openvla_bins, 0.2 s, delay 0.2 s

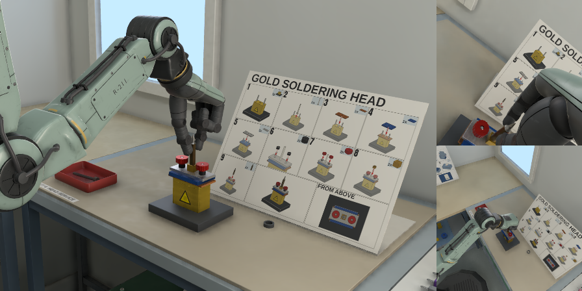R -50 -3 1098, -2 94 35, 64 -26 72, 4, tips 20 41 149, 21 73 150, 8 54 76, -13 52 67. Camera 1360, 4 -95 -32

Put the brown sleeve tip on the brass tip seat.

128 112 122 128 128 128 44 128 122 128 128 133 128 128 127 132 128 128 131
